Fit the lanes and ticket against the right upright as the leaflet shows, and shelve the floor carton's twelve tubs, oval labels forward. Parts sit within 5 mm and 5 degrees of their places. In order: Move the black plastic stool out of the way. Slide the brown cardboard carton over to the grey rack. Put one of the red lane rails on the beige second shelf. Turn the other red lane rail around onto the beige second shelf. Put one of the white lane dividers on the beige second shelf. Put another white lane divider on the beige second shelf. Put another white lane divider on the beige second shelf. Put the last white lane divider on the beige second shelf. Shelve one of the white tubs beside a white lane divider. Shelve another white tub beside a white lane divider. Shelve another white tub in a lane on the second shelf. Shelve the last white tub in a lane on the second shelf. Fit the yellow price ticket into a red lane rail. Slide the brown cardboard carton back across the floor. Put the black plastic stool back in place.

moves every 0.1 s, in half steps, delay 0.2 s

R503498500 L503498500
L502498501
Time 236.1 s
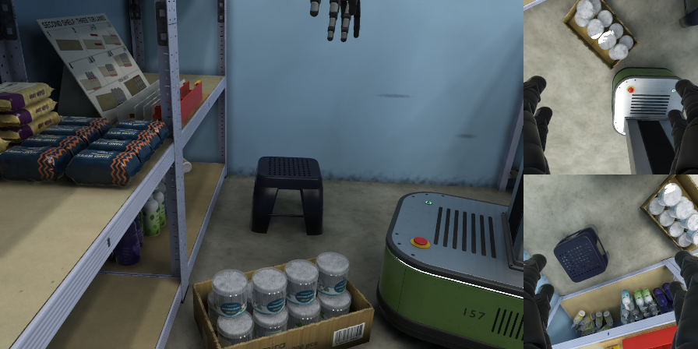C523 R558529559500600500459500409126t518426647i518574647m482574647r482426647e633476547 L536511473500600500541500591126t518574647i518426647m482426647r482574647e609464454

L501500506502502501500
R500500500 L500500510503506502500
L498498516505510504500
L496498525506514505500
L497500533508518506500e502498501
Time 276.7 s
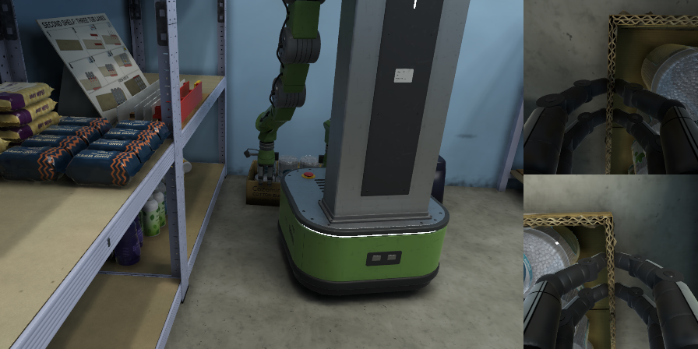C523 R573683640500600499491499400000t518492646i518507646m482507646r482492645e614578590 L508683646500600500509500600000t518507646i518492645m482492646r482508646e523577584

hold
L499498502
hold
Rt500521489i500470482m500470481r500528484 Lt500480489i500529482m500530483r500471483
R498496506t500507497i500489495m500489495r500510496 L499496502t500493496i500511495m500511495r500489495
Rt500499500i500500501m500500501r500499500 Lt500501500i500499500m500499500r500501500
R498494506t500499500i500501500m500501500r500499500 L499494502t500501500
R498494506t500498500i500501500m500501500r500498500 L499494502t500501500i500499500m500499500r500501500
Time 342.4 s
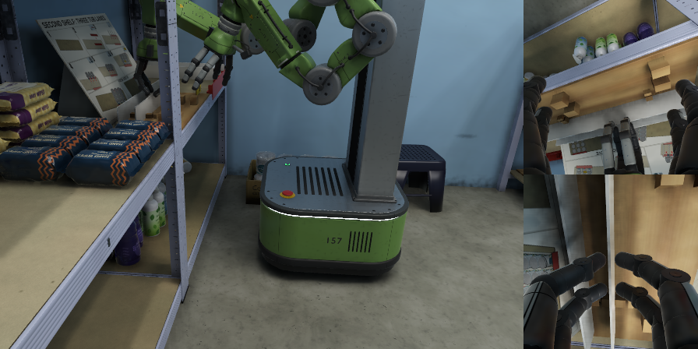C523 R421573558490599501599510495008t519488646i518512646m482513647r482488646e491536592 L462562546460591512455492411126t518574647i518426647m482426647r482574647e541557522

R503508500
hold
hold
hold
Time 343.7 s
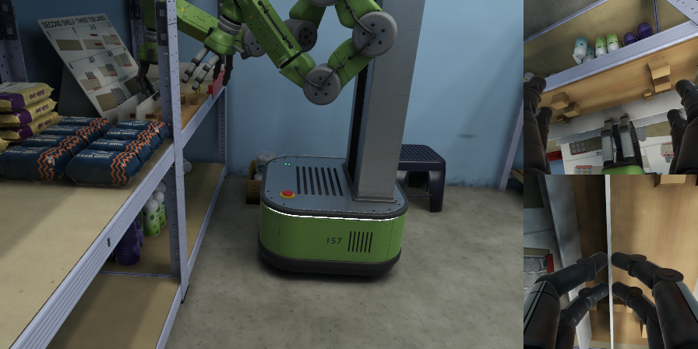C523 R422575557490599501599510495001t519491647i518508647m482508647r482491647e492538593 L462562546460591512455492411126t518574647i518426647m482426647r482574647e541557522

R503478500t500526483i500464474m500462472r500538473
R507440501m500463473
R509420515500498500500r500537474
R509428537498494499500
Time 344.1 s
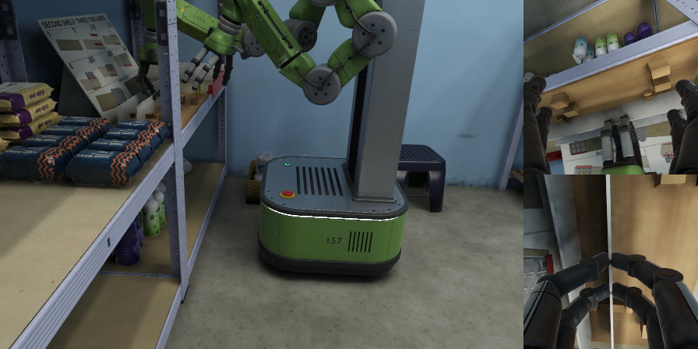C523 R422574557490599501599510495000t519494645i518506645m482506646r482494646e492537592 L462562546460591512455492411126t518574647i518426647m482426647r482574647e541557522

R505452572500486497500
R500478607504478495500
R499494628504472495500
R499498638502470494500
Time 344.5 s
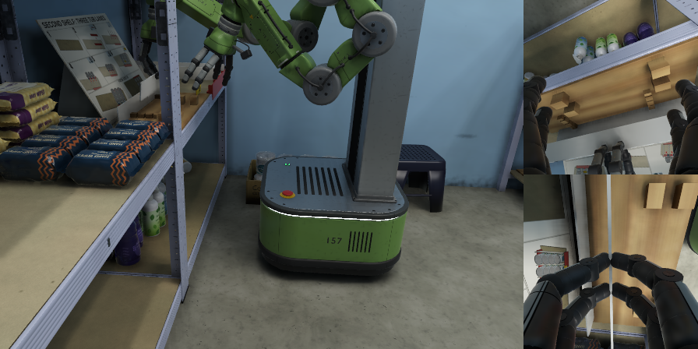C523 R423560565490599500599510500000t519494645i518506645m482506646r482494646e493529597 L462562546460591512455492411126t518574647i518426647m482426647r482574647e541557522

R499498638502468494500
R499498638504464495500
R500500640504456495500
R499502638504450495500
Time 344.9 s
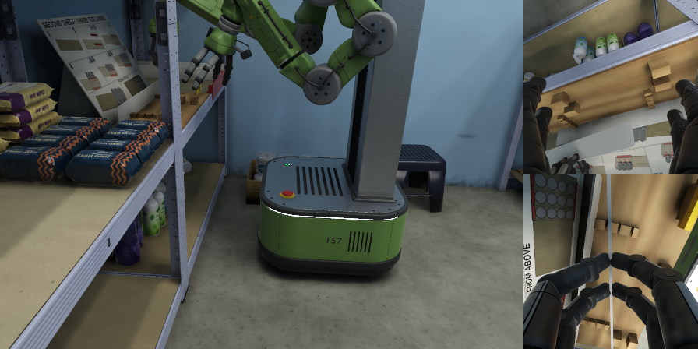C523 R423559593493600499597507521000t519494645i518506645m482506646r482494646e496526610 L462562546460591512455492411126t518574647i518426647m482426647r482574647e541557522

R499502638504446495500e495488552
R498502636505442496500e489494553
R498504636504438498500e487494553
R498504636502438497500e483492555
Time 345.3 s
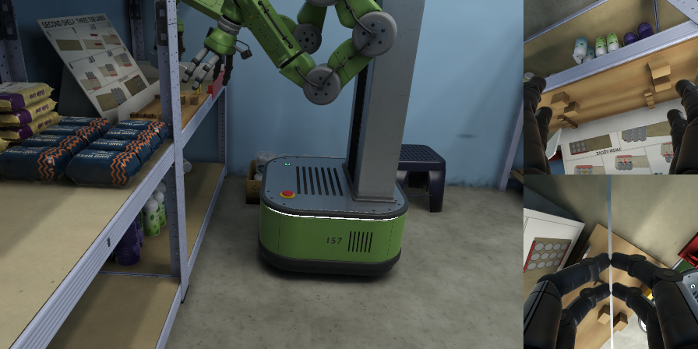C523 R422560622497600499584503554000t519494645i518506645m482506646r482494646e497523622 L462562546460591512455492411126t518574647i518426647m482426647r482574647e541557522

R499506618502440497500
R496508590501444498500
R490514558502448501500
R487518536502448501500e485508516
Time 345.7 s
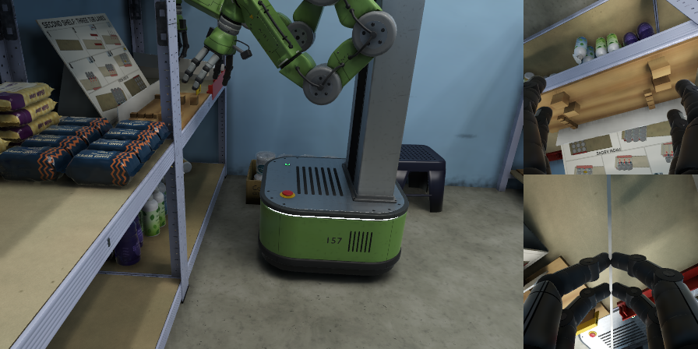C523 R421561650500600499552501585000t519494645i518506645m482506646r482494646e493520634 L462562546460591512455492411126t518574647i518426647m482426647r482574647e541557522

R487520520502452501500e485512509
R489514511502462501500e491506505
R492508507502476501500e496502502
R499502502500490503500e499502502
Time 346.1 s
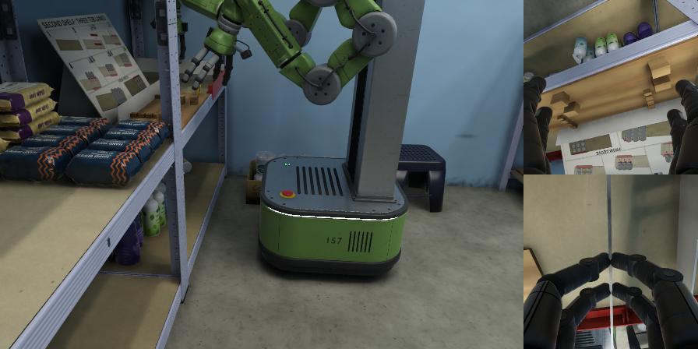C523 R419565660501600499517501599000t519494645i518506645m482506646r482494646e490520638 L462562546460591512455491411126t518574647i518426647m482426647r482574647e541557522

hold
hold
hold
hold
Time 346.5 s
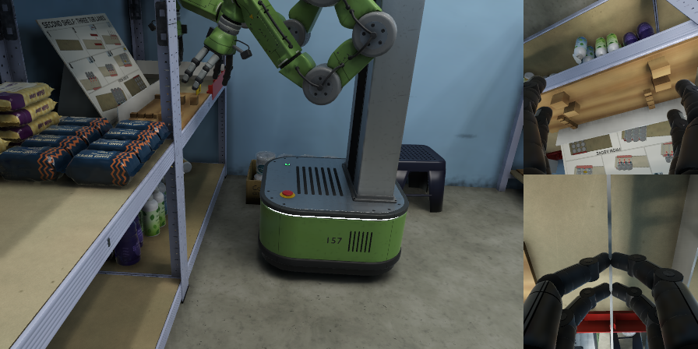C523 R418566661500600499506501600000t519494645i518506645m482506646r482494646e489520639 L462562546460591512455491411126t518574647i518426647m482426647r482574647e541557522

hold
R502498497
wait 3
R498496499502498497500
R500498497502498494500
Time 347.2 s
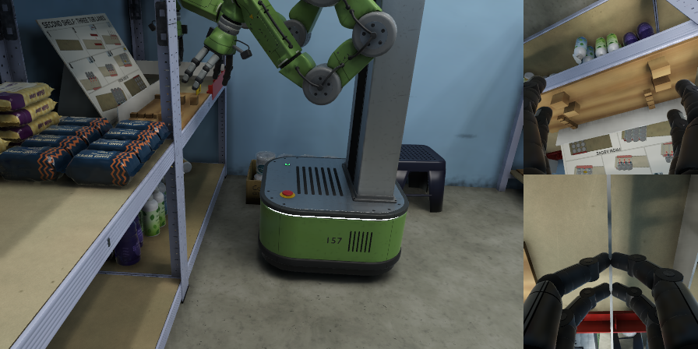C523 R418567660500600499506501600000t519494645i518506645m482506646r482494646e490521638 L462562546460591512455492411126t518574647i518426647m482426647r482574647e541557522

R501502498
R500508500
R497508500
R493506499
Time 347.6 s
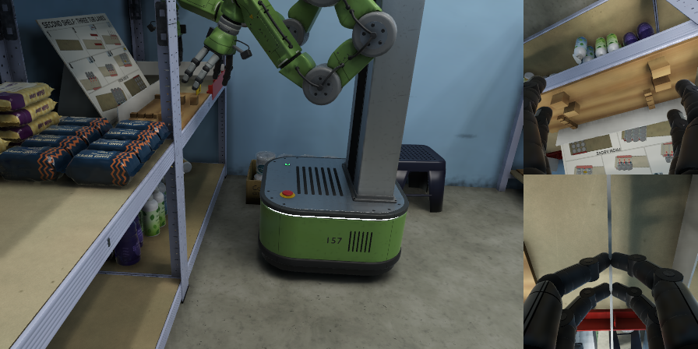C523 R418567660503600500505500600000t519494645i518506645m482506646r482494646e488519638 L462562546460591512455492411126t518574647i518426647m482426647r482574647e541557522

R496510499
R500516500500498503500
R503522500
R504524501501500506500
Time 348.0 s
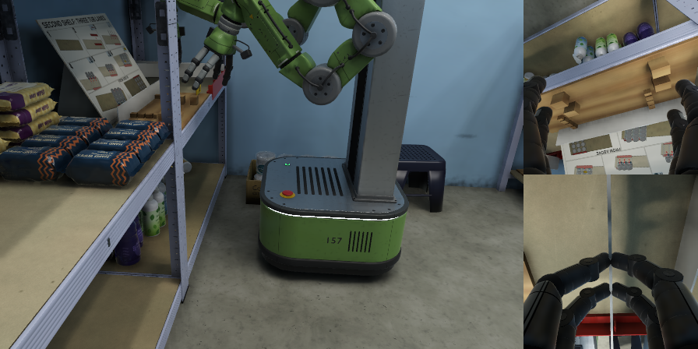C523 R416569660503600500505500600000t519494645i518506645m482506646r482494646e487521638 L462562546460591512455492411126t518574647i518426647m482426647r482574647e541557522

R504522501
R504516501
hold
hold
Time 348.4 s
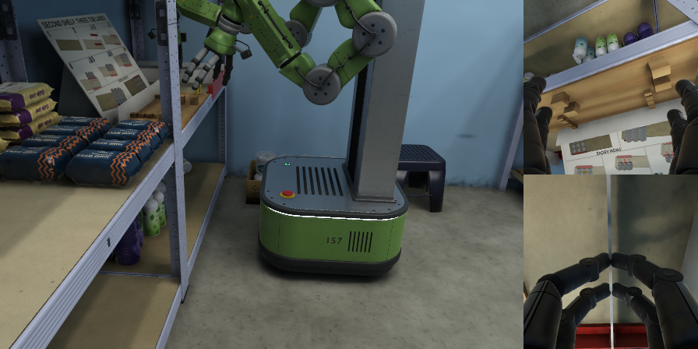C523 R417574660500600500505500600000t519494645i518506645m482506646r482494646e489525638 L462562546460591512455492411126t518574647i518426647m482426647r482574647e541557522

hold
R501500498t500519489i500471482m500470481r500529482
Rt500507497i500489495m500489495r500511495
Rt500499500i500501500m500501500r500499500
Rt500499500m500501500
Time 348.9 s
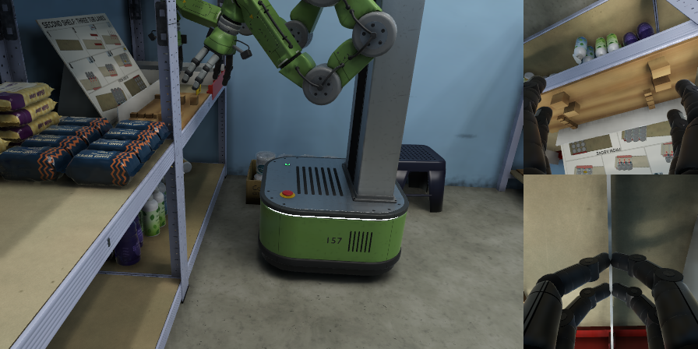C523 R417575660500600500505500600000t519494645i518506645m482506646r482494646e490526638 L462562546460591512455492411126t518574647i518426647m482426647r482574647e541557522

Rt500499500i500501500m500501500r500499500
Rt500498500i500502500m500502500r500499500
Rr500498500
Rt500498499
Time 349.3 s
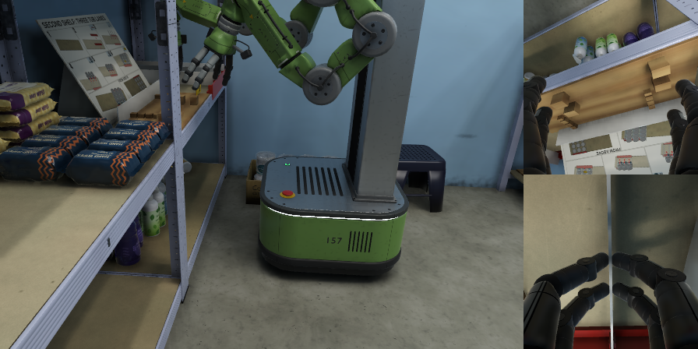C523 R417575660500600500505500600001t519491646i518509646m482509647r482491646e490526638 L462562546460591512455492411126t518574647i518426647m482426647r482574647e541557522

Rt500500499
Rt500499500i500501500m500502500r500498500
R501490498t500499501i500502500
R502462497t500498501m500502500
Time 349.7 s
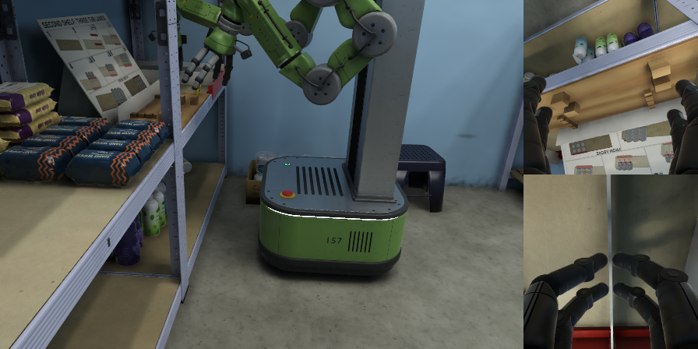C523 R417576660500600500505500600004t519490645i518510646m482510647r482490646e490526638 L462562546460591512455492411126t518574647i518426647m482426647r482574647e541557522

R505434486500506500500
R517434455500520503500m500501500
R530452422499534504500
R538468395498546506500
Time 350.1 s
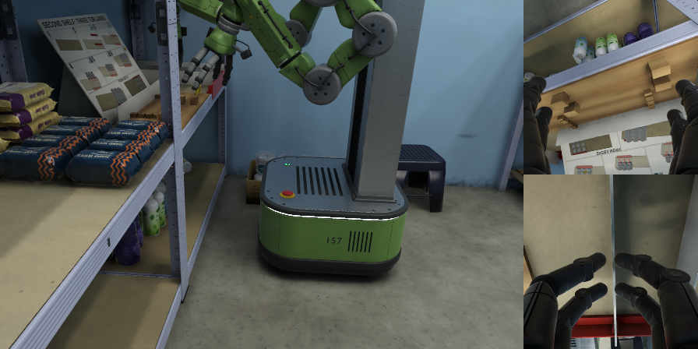C523 R418566658499600501509500600008t519488646i518512646m482512647r482488646e490522638 L462562546460591512455491411126t518574647i518426647m482426647r482574647e541557522

R538478380498554506500
R527486371496556505500
R512490367495558504500
R495498367496558502500
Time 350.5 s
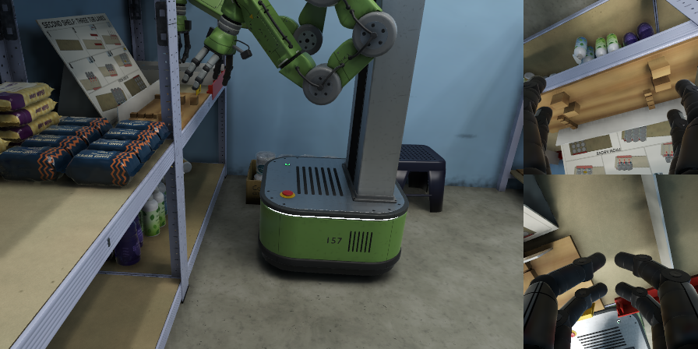C523 R425560636494600501542502591008t519488646i518512646m482512647r482488646e499525628 L462562546460591512455492411126t518574647i518426647m482426647r482574647e541557522

R479504367494556501500
R470506370493554502500e467504449
R468506371493554502500e468492447
R468506371495556504500e466488443
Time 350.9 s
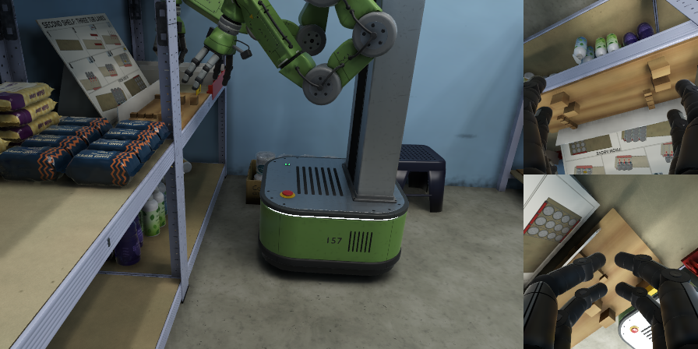C523 R423560608492600501575505566008t519488646i518512646m482512647r482488646e499528617 L462562546460591512455491411126t518574647i518426647m482426647r482574647e541557522

R467506373495556504500
R467506373494554505500
R466504377494552505500
R473504395494544505500
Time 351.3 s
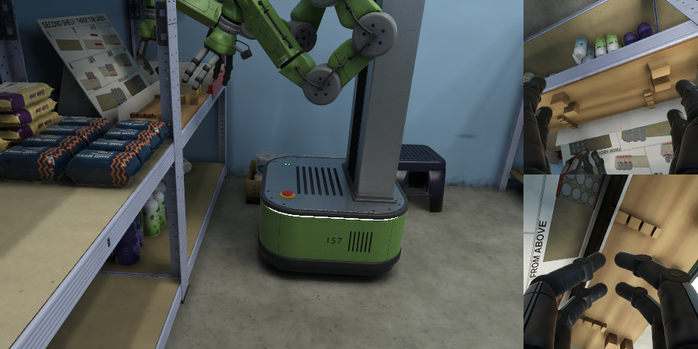C523 R416562581492600502595507530008t519488646i518512646m482512647r482488646e491526605 L462562546460591512455491411126t518574647i518426647m482426647r482574647e541557522

R480502416495536504500
R485502441495526504500
R490500464496516505500
R495500484
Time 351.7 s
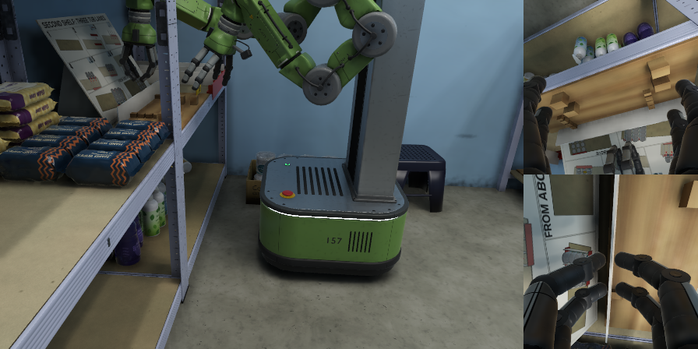C523 R411563560491600502600509500008t519488646i518512646m482512647r482488646e482525592 L462562546460591512455491411126t518574647i518426647m482426647r482574647e541557522

hold
hold
hold
hold
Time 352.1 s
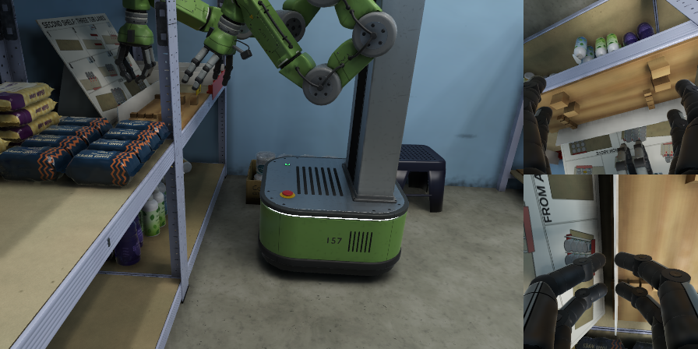C523 R410563556490599501599510495008t519488646i518512646m482512647r482488646e481525589 L462562546460591512455492411126t518574647i518426647m482426647r482574647e541557522

hold
R502498504
hold
R500498503
hold
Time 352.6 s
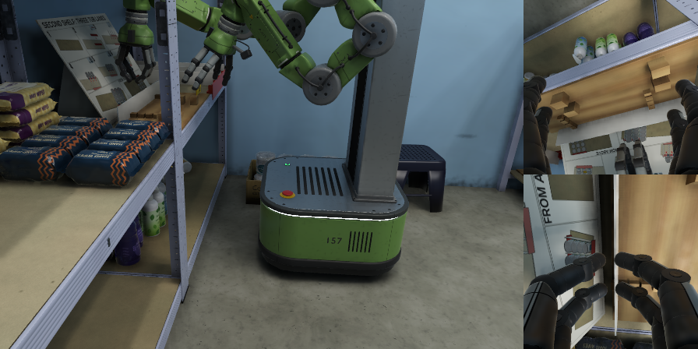C523 R410563557489599501599511495008t519488646i518512646m482512647r482488646e481525589 L462562546460591512455492411126t518574647i518426647m482426647r482574647e541557522

hold
R507518501498502499500
R510538500
R507542501
R504532501
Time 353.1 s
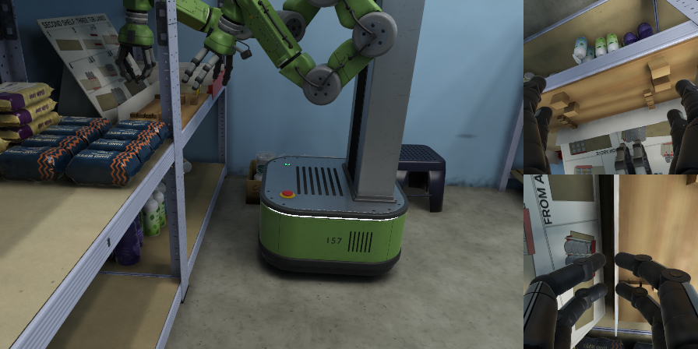C523 R410564557490599501599510495008t519488646i518512646m482512647r482488646e481526590 L462562546460591512455492411126t518574647i518426647m482426647r482574647e541557522

R502520501
R502516501
R504514501
R507514501
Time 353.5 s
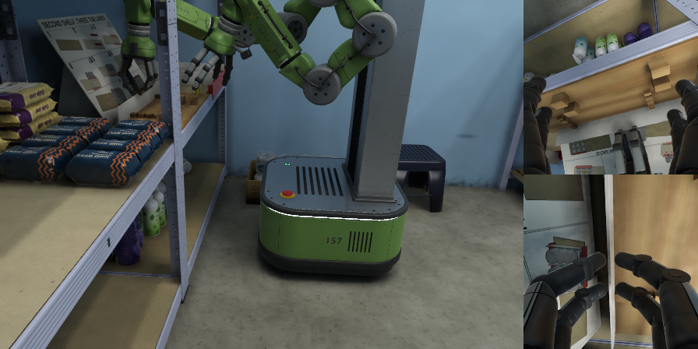C523 R411572556490600500599510494008t519488646i518512646m482512647r482488646e483531590 L462562546460591512455492411126t518574647i518426647m482426647r482574647e541557522

R504510501
R502506501
hold
hold
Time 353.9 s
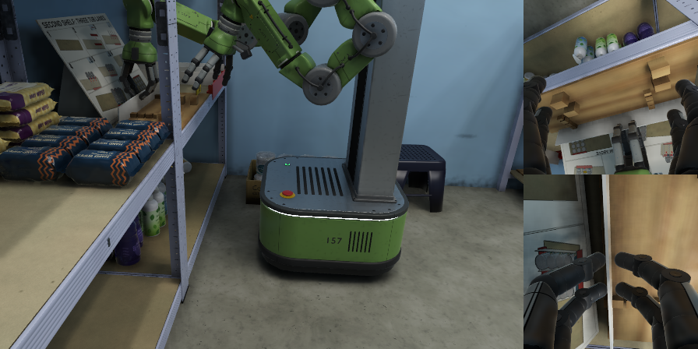C523 R411575556490599500599510494008t519488646i518512646m482512647r482488646e483534590 L462562546460591512455492411126t518574647i518426647m482426647r482574647e541557522

hold
Rt500504500i500496500m500495500r500504500
hold
Rt500504500m500495500r500504500
Rt500499500i500496500m500495500r500505500
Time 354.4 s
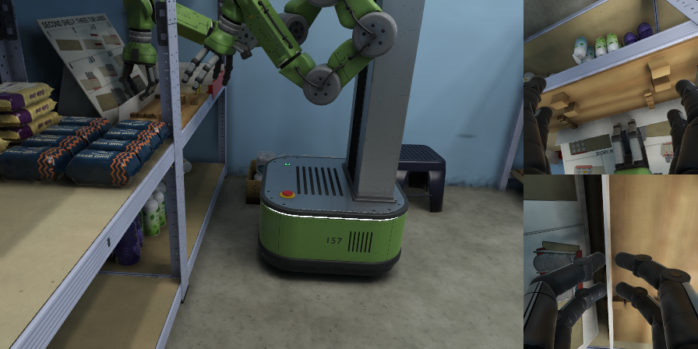C523 R411575557490599500599510494007t519488646i518512646m482512647r482488646e483534590 L462562546460591512455492411126t518574647i518426647m482426647r482574647e541557522

Ri500496501r500499500
Rm500499500r500499500
Rt500511495i500487493m500485492r500516492
Rt500522489i500474482m500471481r500531482
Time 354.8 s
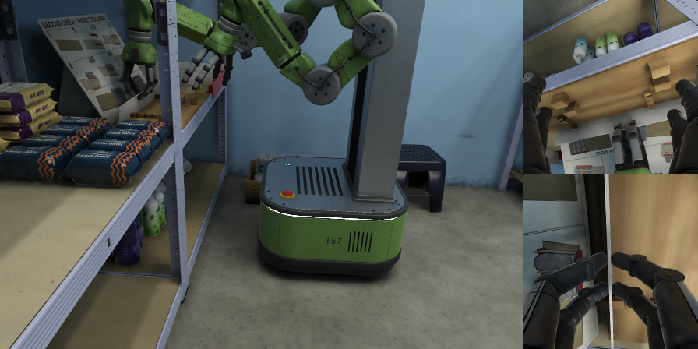C523 R411575557490599500599510494002t519490647i518508647m482507647r482491647e483534590 L462562546460591512455492411126t518574647i518426647m482426647r482574647e541557522

Rt500529483i500464472m500462471r500540472
Rt500526484m500463472r500538473
Ri500465474
Rr500537474
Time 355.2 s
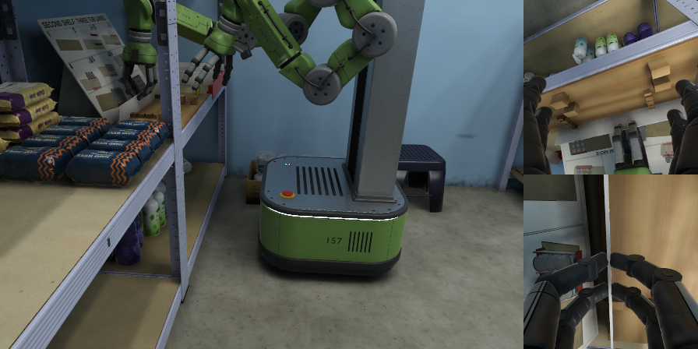C523 R411575557490600500599510494000t519493645i518505645m482505646r482493646e483534590 L462562546460591512455492411126t518574647i518426647m482426647r482574647e541557522

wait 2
R506458499
R509422505
R513418528500494500500
R516440558501484498500
R519466596504472495500
